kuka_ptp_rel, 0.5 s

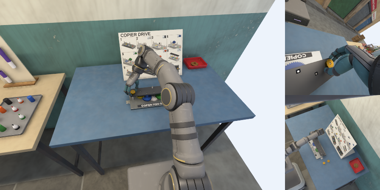R joints 6 48 21 52 19 97 -113, 517 120 75, 0 0 -100, -55 84 0, 31, tips 13 17 105, 21 61 105, 6 61 105. Torso joints 441. Base. Head -9 47. Camera 20 146 573, 68 -11 -73, -16 -99 0

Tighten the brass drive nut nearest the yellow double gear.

PTP_REL {A1 0.42, A2 -0.62, A3 0.10, A4 1.15, A5 0.64, A6 -0.97, A7 0.31}
GRIP(22.5)
SET_thumb({thumb_x -0.3, thumb_y 5.1, thumb_z 0.0})
SET_index({index_x -1.0, index_y -4.1, index_z 0.0})
SET_middle({middle_x 0.0, middle_y -3.8, middle_z 0.0})
